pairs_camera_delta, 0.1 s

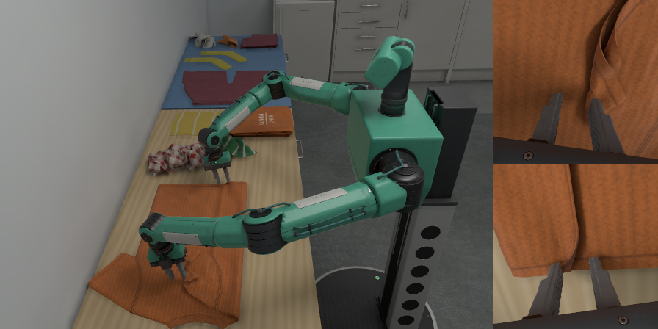R -98 65 1817, 24 81 53, -97 18 16, 30. L -223 355 1399, 24 80 55, 97 -19 -15, 30. Base. Camera 1896, -3 -82 -57

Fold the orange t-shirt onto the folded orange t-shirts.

R: position x=-24 y=-4 z=-2 rotation rx=+0.2 ry=-3.1 rz=+4.6 grip=+4 | L: position x=-26 y=-5 z=-2 rotation rx=+0.2 ry=-3.1 rz=+4.5 grip=+4 | base forward=+0 left=+0 turn_left=+0.0
